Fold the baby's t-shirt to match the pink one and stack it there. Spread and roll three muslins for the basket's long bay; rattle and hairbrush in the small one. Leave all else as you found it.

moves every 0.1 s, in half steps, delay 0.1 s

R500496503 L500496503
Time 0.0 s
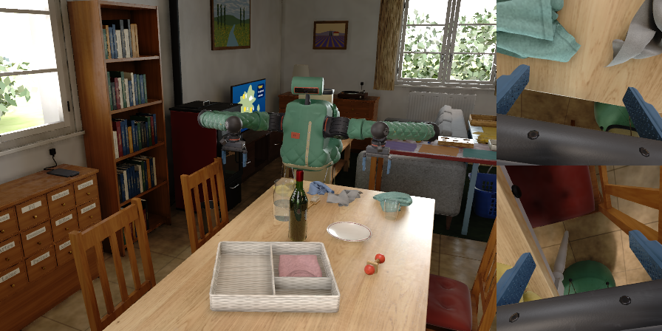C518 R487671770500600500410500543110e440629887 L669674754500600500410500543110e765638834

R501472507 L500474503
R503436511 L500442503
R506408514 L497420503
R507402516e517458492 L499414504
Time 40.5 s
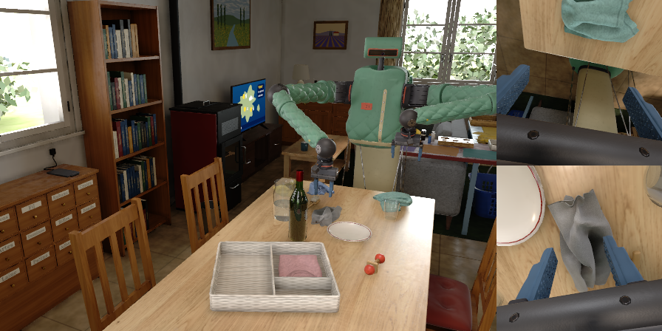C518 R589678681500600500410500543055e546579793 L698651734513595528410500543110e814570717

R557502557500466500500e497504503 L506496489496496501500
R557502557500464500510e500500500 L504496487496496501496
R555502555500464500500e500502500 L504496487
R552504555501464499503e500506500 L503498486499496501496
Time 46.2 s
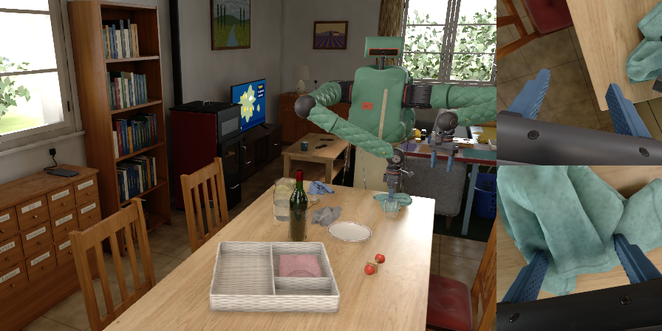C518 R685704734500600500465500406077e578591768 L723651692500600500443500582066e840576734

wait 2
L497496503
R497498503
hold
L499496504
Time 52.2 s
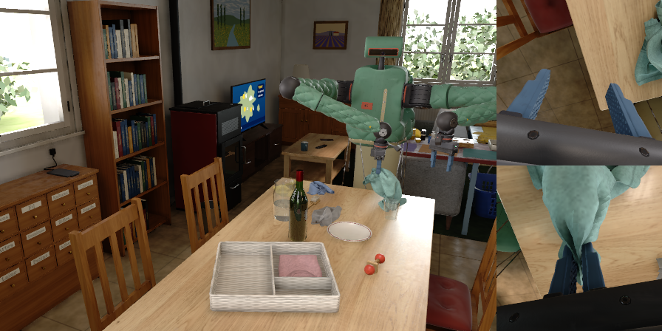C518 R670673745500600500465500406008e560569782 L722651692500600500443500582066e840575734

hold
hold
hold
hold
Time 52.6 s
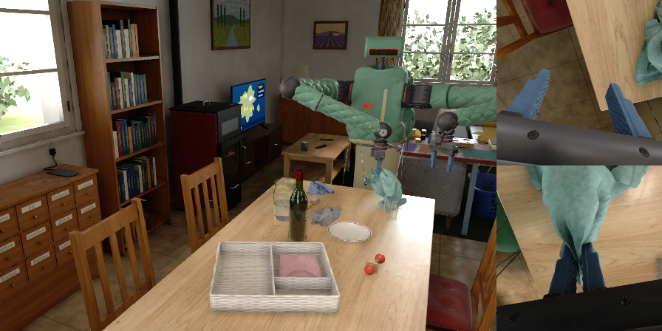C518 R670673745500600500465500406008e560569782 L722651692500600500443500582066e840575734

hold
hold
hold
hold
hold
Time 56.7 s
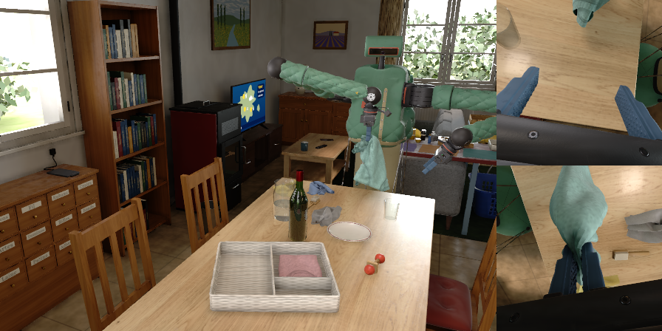C518 R653631744500600500465500406008e545546802 L714659715444579526543500590090e857588752

hold
hold
hold
hold
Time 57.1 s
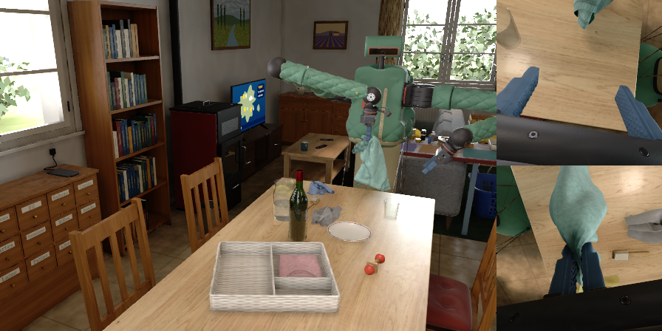C518 R653631744500600500465500406008e545546802 L714659715444579526543500590090e857588752

hold
hold
hold
hold
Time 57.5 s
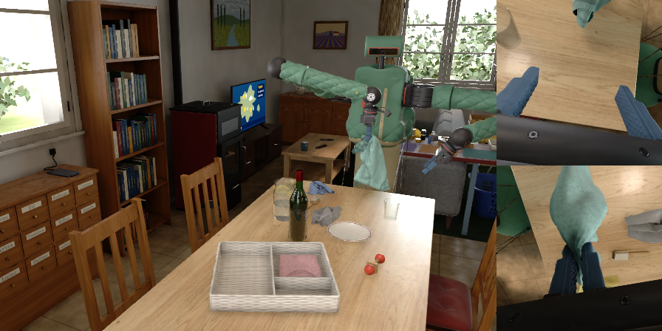C518 R653631744500600500465500406008e545546802 L714659715444579526543500590090e857588752

hold
hold
hold
hold
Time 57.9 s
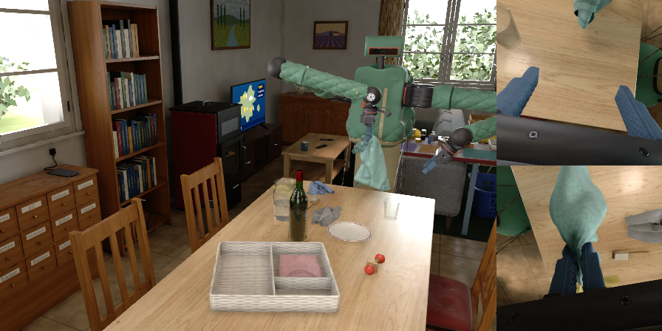C518 R653631744500600500465500406008e545546802 L714659715444579526543500590090e857588752

hold
hold
hold
hold
hold
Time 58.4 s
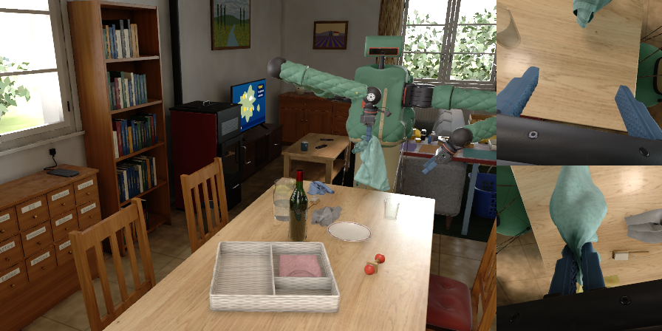C518 R653631744500600500465500406008e545546802 L714659715444579526543500590090e857588752

hold
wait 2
R493498496499490504500
R487498484497480508500
R486498480496474510500e516498487
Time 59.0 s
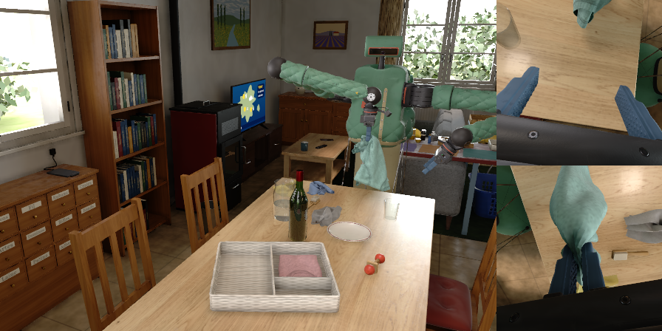C518 R653631744499600500468499405008e545546802 L714659715444579526543500590090e857588752

R484498482494474511500e517494489
R486498483494476511500
R484496482494474511500
R484498482497474511500
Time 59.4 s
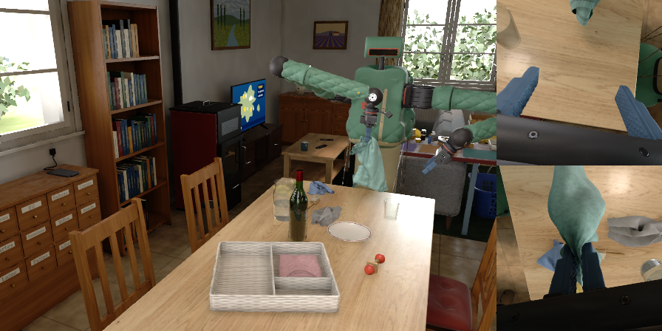C518 R650631739491600496486494401008e547544801 L715659715444579526543500591090e858589752

R486496480497474511500
R486496480496476510500
R486498480494476511500
R486498483494474511500e514496489
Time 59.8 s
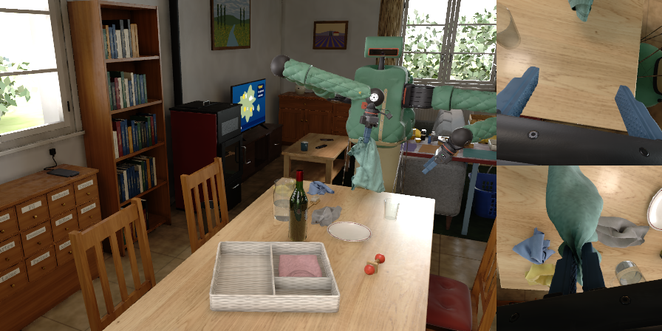C518 R647631734485598491506492401008e549543800 L714659715444579526543500590090e857589752

R487498482496474510500e513494490
R486496480496476510500
R486496480496474510500
R486496480494474511500
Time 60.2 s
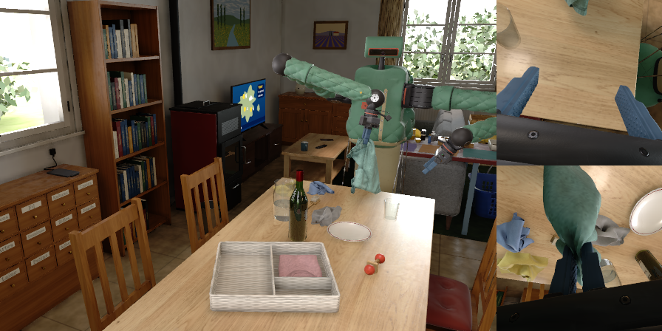C518 R644631730479597485525490404008e551541799 L714659715444579526543500590090e858589752

R486496480494474511500
R486496480496476510500
R487496479496474510500
R489496480494474511500
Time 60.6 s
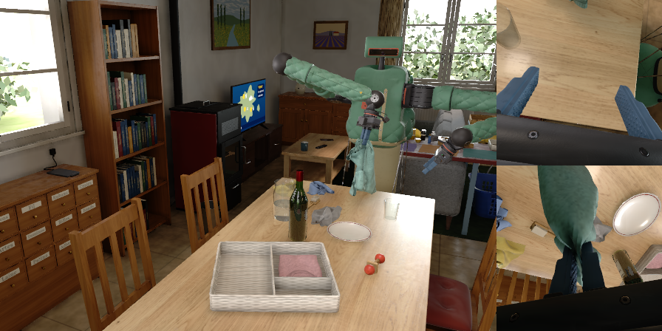C518 R641631725476594478542490410008e551540799 L714659715444579526543500590090e858589752

R487496482494474511500
R487498482497474511500
R486498480497476511500e507498493
R487496479496476510500e508496494
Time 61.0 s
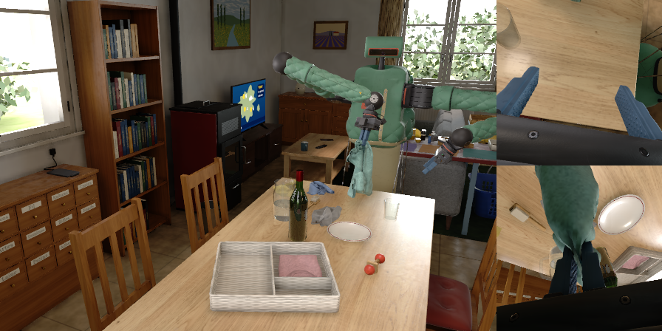C518 R639631720473592470559491420008e551540799 L714659715444579526543500590090e858589752

R489496480496474510500
R489496480494474511500
R489496480494474511500
R489496480496474510500
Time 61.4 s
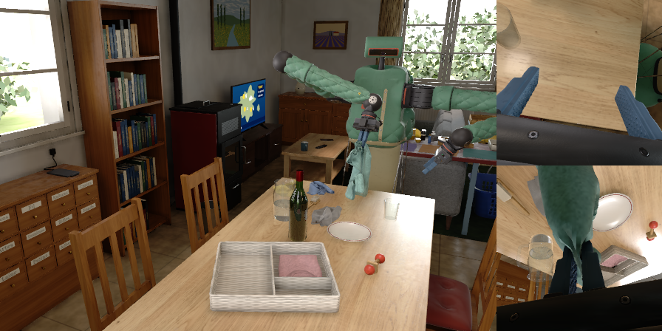C518 R636631715472589463573495432008e552538800 L714659715444579526543500590090e858589752

R487496482496474510500
R487496482496476510500
R489496480494474511500
R489496480494474511500
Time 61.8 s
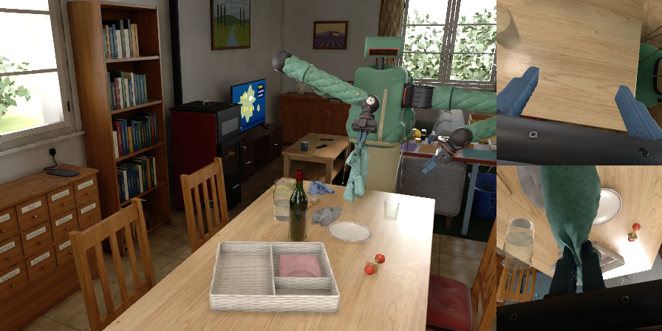C518 R634631710473585455585499447008e550538801 L714659715444579526543500590090e858589752

R489496483496476510500
R493496490497486506500
hold
R500498503500498500500
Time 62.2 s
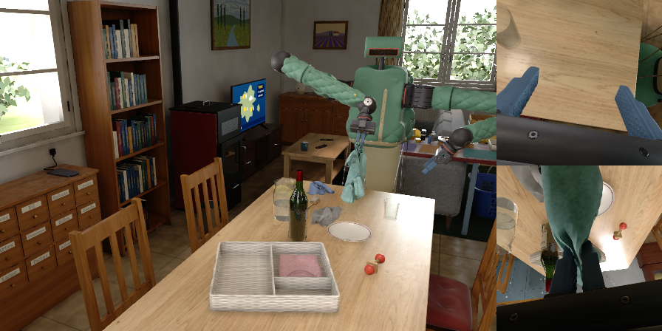C518 R632631706475582448593505463008e549538802 L714659715444579526543500591090e858589752

hold
hold
hold
hold
